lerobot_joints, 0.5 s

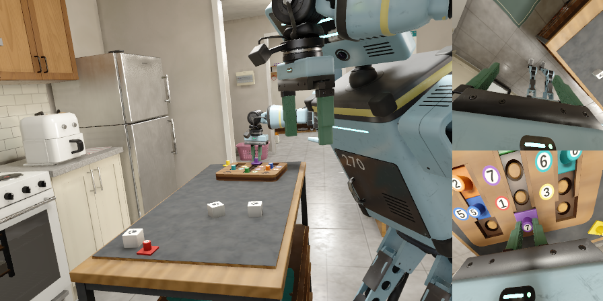R joints 126 119 -96 77 -95 87 -93, 152 -793 914, 5 -4 -100, 78 -63 7, 21. L joints -8 132 62 105 128 -98 50, 421 264 1188, 0 0 -100, 0 -100 0, 110. Torso joints 411. Base. Camera 691 778 1275, -23 -96 -18, -96 25 -10
{"right_j1.pos": 125.8, "right_j2.pos": 118.8, "right_j3.pos": -95.9, "right_j4.pos": 77.2, "right_j5.pos": -94.9, "right_j6.pos": 87.4, "right_j7.pos": -92.6, "right_grip.pos": 19, "left_j1.pos": -7.7, "left_j2.pos": 132.2, "left_j3.pos": 62.3, "left_j4.pos": 104.6, "left_j5.pos": 128.0, "left_j6.pos": -97.7, "left_j7.pos": 50.3, "left_grip.pos": 100, "t1.pos": 410.5, "forward.pos": 0.0, "left.pos": 0.0, "turn_left.pos": 0.0}

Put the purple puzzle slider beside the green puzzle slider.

{"right_j1.pos": 125.5, "right_j2.pos": 117.5, "right_j3.pos": -98.0, "right_j4.pos": 75.2, "right_j5.pos": -93.9, "right_j6.pos": 87.2, "right_j7.pos": -93.1, "right_grip.pos": 13, "left_j1.pos": -7.8, "left_j2.pos": 132.2, "left_j3.pos": 62.3, "left_j4.pos": 104.5, "left_j5.pos": 128.0, "left_j6.pos": -97.7, "left_j7.pos": 50.3, "left_grip.pos": 100, "t1.pos": 410.5, "forward.pos": 0.0, "left.pos": 0.0, "turn_left.pos": 0.0}
